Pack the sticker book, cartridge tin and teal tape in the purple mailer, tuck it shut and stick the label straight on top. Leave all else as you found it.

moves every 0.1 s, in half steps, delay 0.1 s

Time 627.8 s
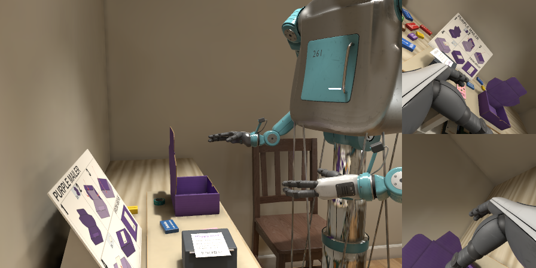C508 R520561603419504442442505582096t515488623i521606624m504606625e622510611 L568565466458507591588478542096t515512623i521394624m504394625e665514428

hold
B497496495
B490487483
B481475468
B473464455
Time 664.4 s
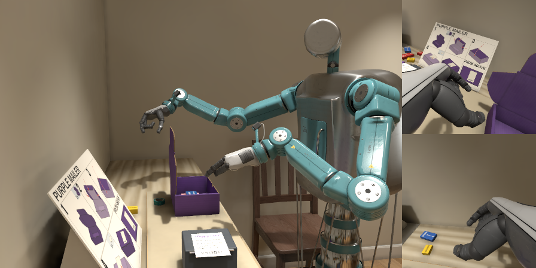C508 R449551602498571430400500502030t515516624i515578625m506544574e542544636 L513571509437557552564500577033t515486624i515420626m507456574e606574455

hold
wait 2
R501500502 B500500501
R503500505 L499500503 B500499502
R506500510500502500500 L499500505500502500500 B501499504
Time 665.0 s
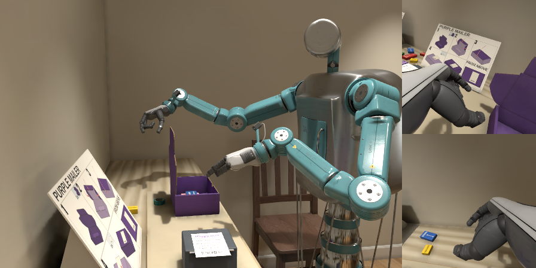C508 R449551602499571430400500502030t515516624i515578625m506544574e542544637 L513571509436557552563501577033t515486624i515420626m507456574e606574455

R506500515500504500500 L498500508 B501498506
R506500515 L498500508500504500500 B501498508
R510500517500504500500 L497500511 B502497509
R513500523500504500500 L497500511500504500500 B502497510
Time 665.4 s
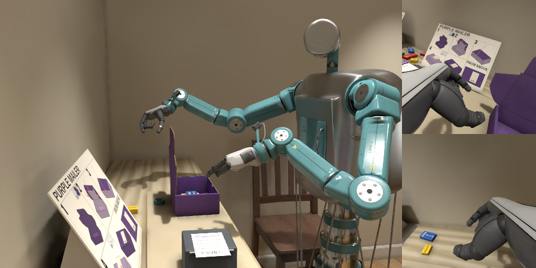C508 R449551602498571430400500502030t515516624i515578625m506544574e541545637 L513571509436557552564500577033t515486624i515420626m507456574e606574456

R513500527500504500500 L496500514502506499500 B502496512
R516500528500506500500 L497500515500506500500 B503496514
R517500530500506500500 L496500516500506500500 B503495515
R517502534499506498500 L494502517500506500500 B503495516
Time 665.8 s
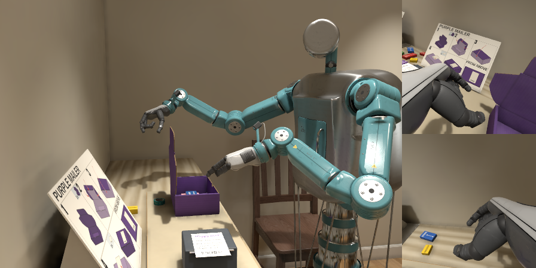C508 R449551602498571430400500503030t515516624i515578625m506544574e540549640 L513571509436557552563500577033t515486624i515420626m507456574e608575457

R519500537500506500500 L494500522500508500500 B503495518
R521498541500508500500 L494500522500508500500 B503494519
R523500540500508500500 L494500522500508500500 B503494520
R523502544500508500500 L495500524500508500500 B504494520
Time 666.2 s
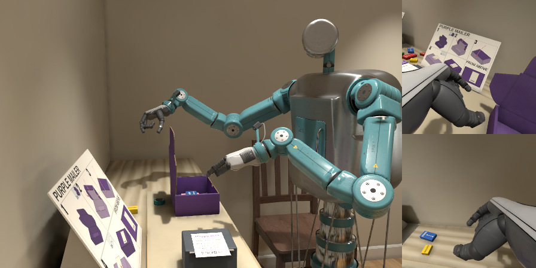C508 R449551602498571430400500503030t515516624i515578625m506544574e538553643 L513571509436557552563500577033t515486624i515420626m507456574e610575460

R523502544500508500500 L493500525500510500500 B504493521
R524500546500510500500 L493500525500510500500e484494500 B504493522
R525500548499510498500 L493500527500510500500 B504493523
R528500549499510498500 L494500526500510500500 B505493524
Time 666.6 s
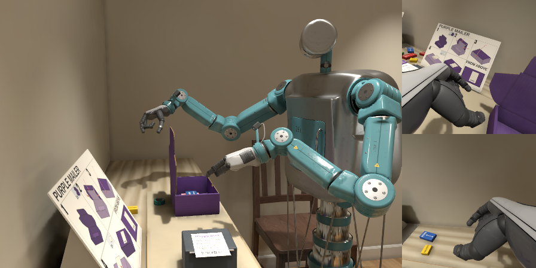C508 R449551602498571430400500503030t515516624i515578625m506544574e536556645 L513571509437557552564500577033t515486624i515420626m507456574e611575461

R528500549500508500500 L494500526500510500500 B505493524
R526502550500508500500 L493500527500510500500 B504493524
R526500550500510500500 L493500527500510500500 B504492524
R529500550500510500500 L493500527500510500500 B504492524
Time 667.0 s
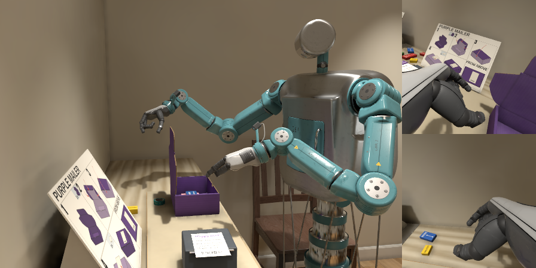C508 R449551602498571429400500502030t515516624i515578625m506544574e534559648 L513571509437557552564500577033t515486624i515420626m507456574e613575464

R527500551502510499500 L493500527500510500500 B505493524
R526500550502510499500 L493500527500510500500 B505493524
R527500547500508500500 L494500526500510500500 B504493524
R527500547499508498500 L494500526500510500500 B504493523
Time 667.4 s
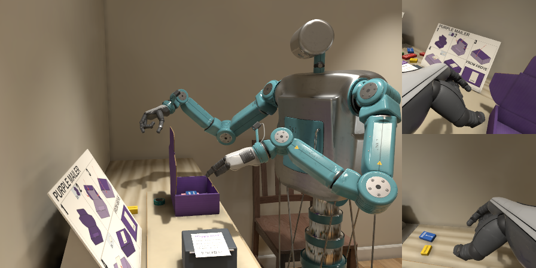C508 R449551602498571430400500503030t515516624i515578625m506544574e531562651 L513571509437557552564500577033t515486624i515420626m507456574e615575467

R527500547499508498500 L494500526500510500500 B504493523
R523500544500508500500 L493500525500508500500e487494501 B504493522
R522502543500508500500 L493500525500508500500 B504493521
R522500543500508500500 L492498523500508500500 B504494520
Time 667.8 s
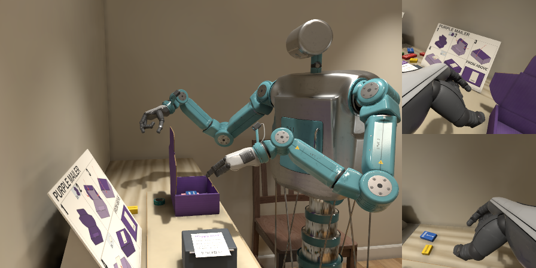C508 R449551602498571429400500502030t515516624i515578625m506544574e529564652 L513571509436557552563500577033t515486624i515420626m507456574e617574469

R521500541502508499500 L494500522502508499500 B504494520
R521500536502508499500 L495500519500508500500 B503494519
R520500535500508500500 L495500519500508500500 B503495517
R517500534500506500500 L495500519500506500500 B503495515
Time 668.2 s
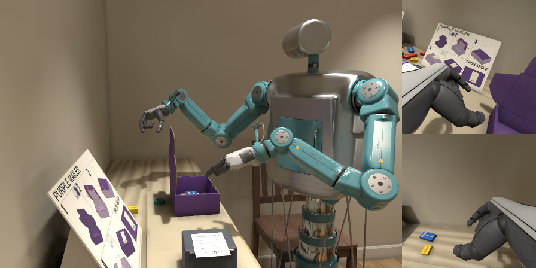C508 R449551602498571430400500502030t515516624i515578625m506544574e527565652 L513571509437557552563500577033t515486624i515420626m507456574e618574471

R515500531500506500500 L496500516500506500500 B503496514
R513502527 L496500514500506500500 B502496513
R514500524500504500500 L498500513500506500500 B502496512
R512498521500504500500 L498500513500504500500 B502497511
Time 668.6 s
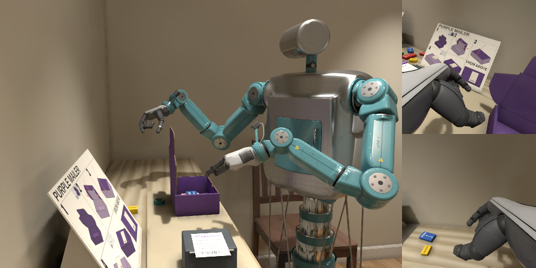C508 R449552602498571430400500502030t515516624i515578625m506544574e526567651 L512571509437557552564500577033t515486624i515420626m507456574e618574473

R509500516500504500500 L496500509 B502498509
R507500512 L499500505500502500500 B501498507
R506500510500502500500 L500500504 B501498505
R503500510 L499500505500502500500 B500499503
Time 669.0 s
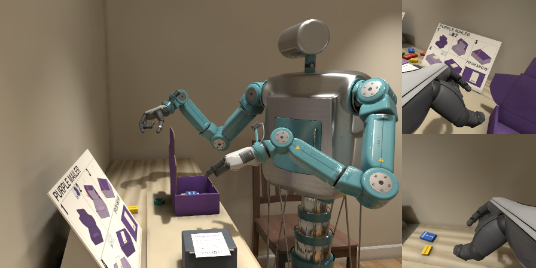C508 R449551602498571430400499502030t515516624i515578625m506544574e525568650 L513571509437557552563500577033t515486624i515420626m507456574e619574474

hold
R503500501
hold
hold
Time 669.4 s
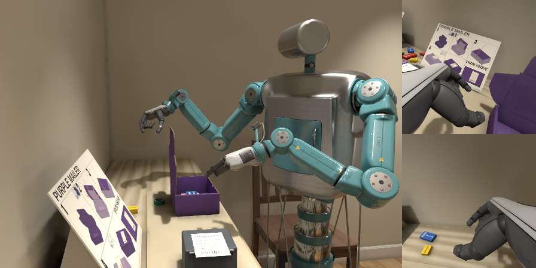C508 R449551602498571429400500502030t515516624i515578625m506544574e525569650 L513571509437557552563500577033t515486624i515420626m507456574e619574474

hold
R500510493500496500500t500494500i500505500
R501522486497490499500t500489500i500511500
R500540472496480498500t500484500i500516500
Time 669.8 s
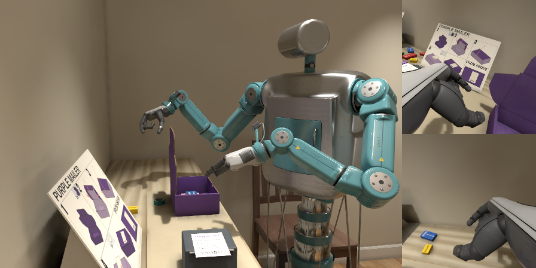C508 R449554601501570429400500499037t515511625i515583625m506544574e526569649 L513571509437557552563500577033t515486624i515420626m507456574e619574474

R501554462496472498500t500487500
R502564455494468497500
R503566452494466497500
R502568451494464497500
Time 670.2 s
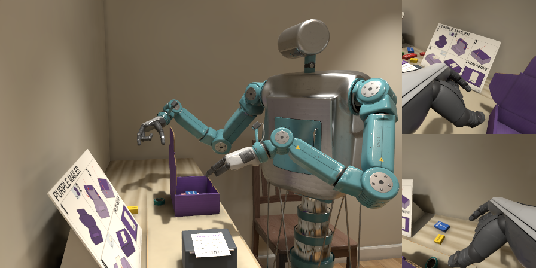C508 R450564593516568428402502480056t515498625i515595625m506544574e526571647 L513571509437557552563500577033t515486624i515420626m507456574e619574474

R502568451495464499500
R502568451494466497500
R502568451494466497500
R502568451494466497500
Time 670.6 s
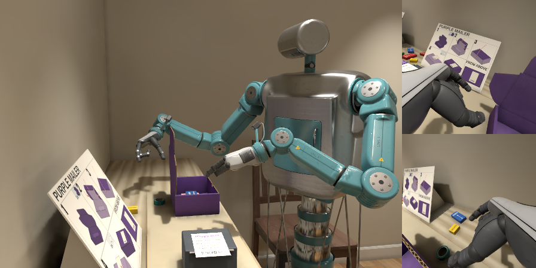C508 R451579583536564432411502455056t515498624i515595625m506544574e522572641 L513571509437557552563500577033t515486624i515420626m507456574e619574474

R502568451495466499500
R501568449496466498500
R501568449496466498500
R503564452495468499500
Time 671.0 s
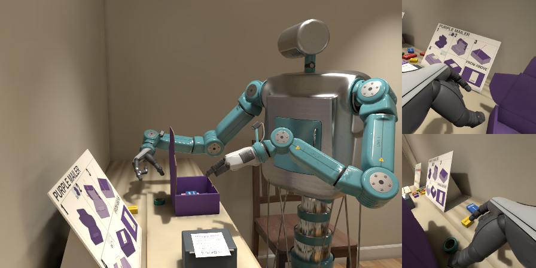C508 R452593572554560441425502433056t515498624i515595625m506544574e515570631 L513571509437557552563500577033t515486624i515420626m507456574e619574474

R503558457495472499500
R501544469497478499500
R501526481500486500500
R502512492
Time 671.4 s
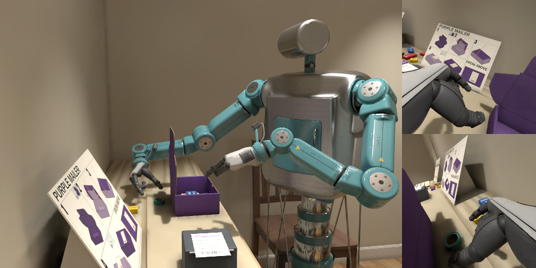C508 R453603565565557450440499420056t515498624i515595625m506544574e504563618 L512571509437557552563500577033t515486624i515420626m507456574e619574474

hold
R498502501
hold
hold
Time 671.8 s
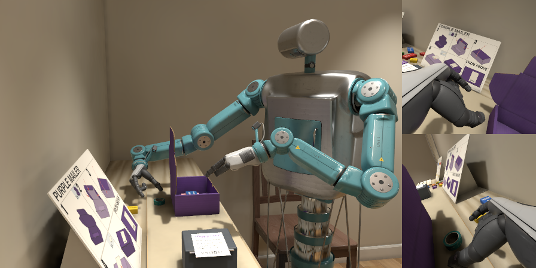C508 R453605564566558451441500420056t515498624i515595625m506544574e502561616 L513571509437557552563500577033t515486624i515420626m507456574e619574474

R514512492t500502500i500496500
R529524481t500508500i500491500
R537530476t500511500i500487500
R534528476t500511500i500487500
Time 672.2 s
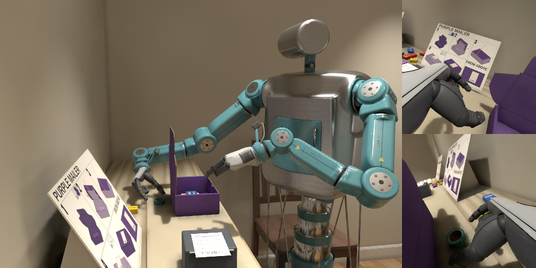C508 R457608561566558452441500420049t515502625i515589625m506544574e505564617 L513571509437557552563500577033t515486624i515420626m507456574e619574474

R523520484499500498500t500511500i500487500
R510508494t500510500i500488500
R502502499t500510500i500489500
Rt500509500i500495500
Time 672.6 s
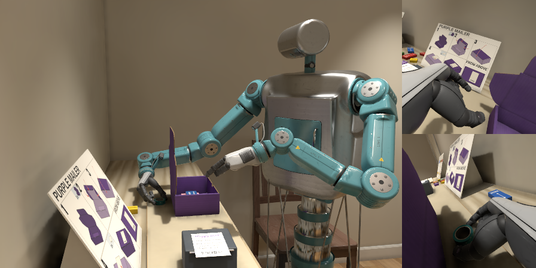C508 R461611559566557451441500420026t515516625i515572625m506544574e510569616 L513571509437557552563500577033t515486624i515420626m507456574e619574474

Rt500505500i500499500
Rt500502499i500496499m500500499
Rt500506499i501490498m500500497
hold
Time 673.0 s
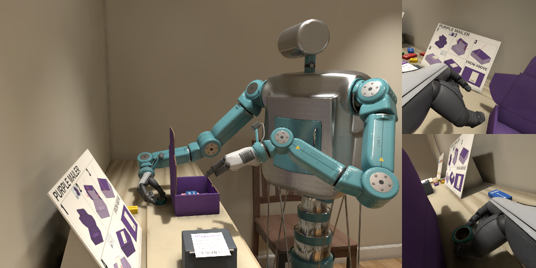C508 R461611559566557451441500420024t515518625i515571625m506544574e509569616 L513571509437557552563500577033t515486624i515420626m507456574e619574474

Rt500503499i501495499m500500497
Rm500500497
Rm500500497
Rt500507499i500494499m500500497
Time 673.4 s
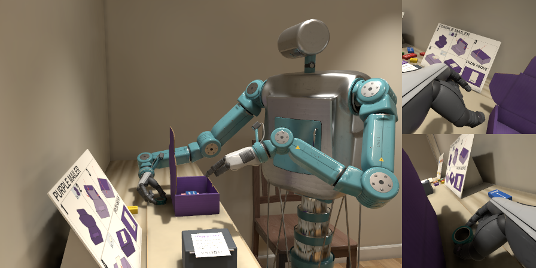C508 R461611559566557451441500420025t515517624i516569625m506544569e509569616 L513571509437557552563500577033t515486624i515420626m507456574e619574474

hold
Rm500500497
hold
hold
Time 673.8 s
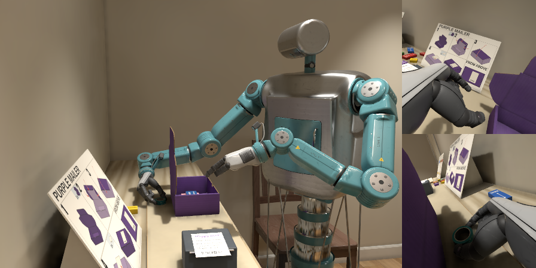C508 R461611559566557451441500420024t515517624i515569625m506544566e509569616 L513571509437557552563500577033t515486624i515420626m507456574e619574474

hold
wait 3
R500488500
R501476502
R499462510
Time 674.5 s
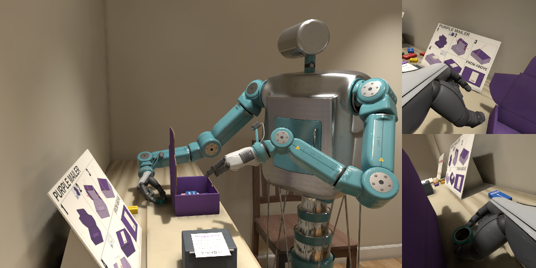C508 R461609559566557451441500420024t515517624i515569625m506544565e510569617 L513571509437557552563500577033t515486624i515420626m507456574e619574474

R493456525
R486466552
R477480577500500500500m500501500
R476486595501502502500
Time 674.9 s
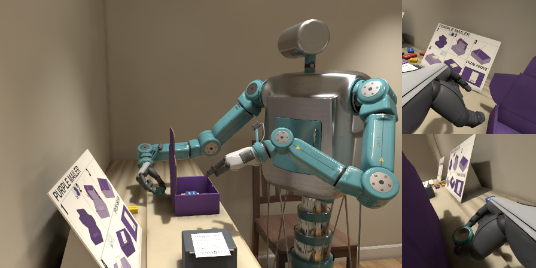C508 R459602569566558451440500420024t515517624i515569625m506544565e509567624 L513571509437557552563500577033t515486624i515420626m507456574e619574474

R479484600502506503500
R487478602505510504500
R492470603507514505500
R498466598510516506500
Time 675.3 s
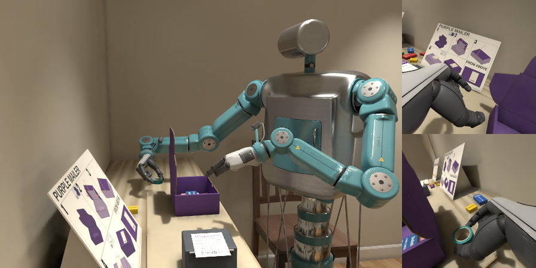C508 R455598588561560449436500423025t515517624i515569625m506545565e509565632 L513571509437557552563500577033t515486624i515420626m507456574e619574474

R503464586511518507500
R517462562512522509500t501508499i501492498m500500499
R529460539513526511500t501510499i501491498m500500498
R539458519516528512500t501511499i502490498
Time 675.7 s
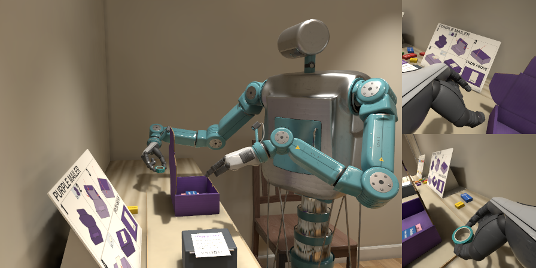C508 R457591604549569446425502434025t515517624i515569625m506545565e519566647 L512571509437557552564500577033t515486624i515420626m507456574e619574474

R543458507516530512500t501512499i502489498
R545458502514530513500t501513498i502487497
R542462501513526511500m500501499
R532470503509520508500
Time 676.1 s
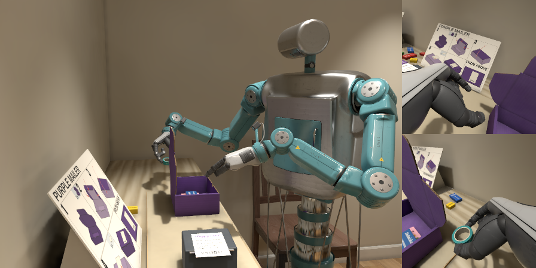C508 R465582606530579446412501453024t515518624i516569625m506545564e535571655 L513571509437557552563500577033t515486624i515420626m507456574e619574474

R519480501506512506500
R509490500502506503500
Rt501511499i501489498
Rt500506499i500493498
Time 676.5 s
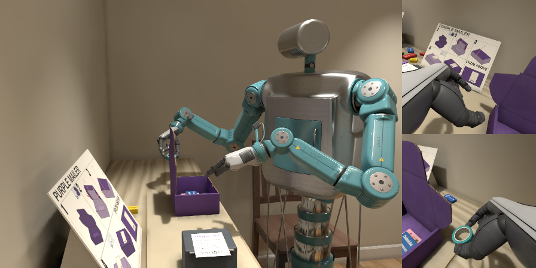C508 R469579606522582447408499460024t515518624i516569625m506546563e542572657 L513571509437557552563500577033t515486624i515420626m507456574e619574474

R500500500t500505500i500494499m500499501
hold
R499500498t501506499m500499502 B500500499
R497500495502498499500 L501500497 B500501498
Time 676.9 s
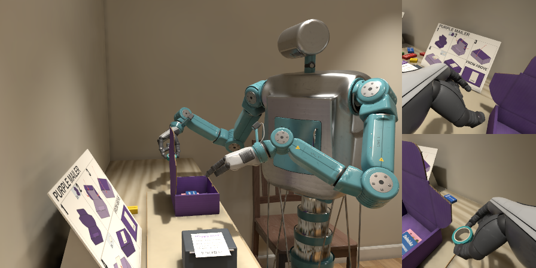C508 R469579606522582447408500460025t515517625i515569625m506544564e542572657 L512571509437557552564500577033t515486624i515420626m507456574e619574474

R495500491 L501500495500498500500 B499501496
R493500488500498500500 L502500492500496500500 B499502494
R492500486498496501500 L504500491500496500500 B498502492
R490500483500496500500 L503500489500496500500 B498503491
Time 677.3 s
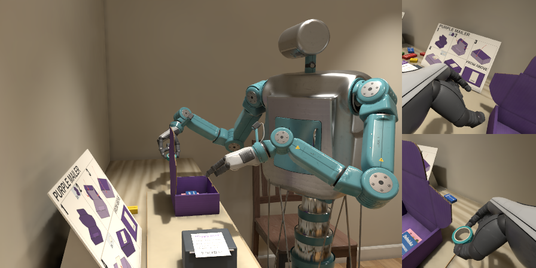C508 R468579606523582447408500460025t515517624i515569625m506544565e542572657 L513571509437557552563500577033t515486624i515420626m507456574e619574474

R488500479500496500500 L504500486500496500500 B498503489
R486500476500496500500 L505500485500496500500 B498504487
R485500474500494500500 L504502484500494500500 B498504486
R484500472500494500500 L503500482500494500500 B497504485
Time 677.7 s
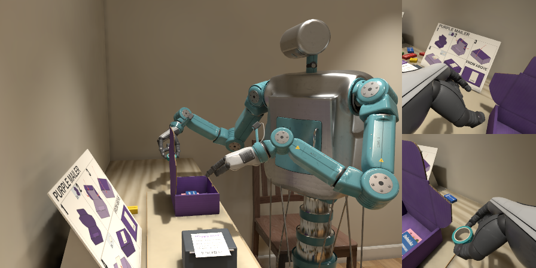C508 R469579606523582447408500460025t515517624i515569625m506544565e542571658 L513571509437557552564500577033t515486624i515420626m507456574e619574473

R480500470500494500500 L505500481500492500500 B497505484
R479500468500492500500 L507498480500492500500 B497505482
R479500464500492500500 L508500477500492500500 B497505481
R478500462499492503500 L506502478500492500500 B496506480
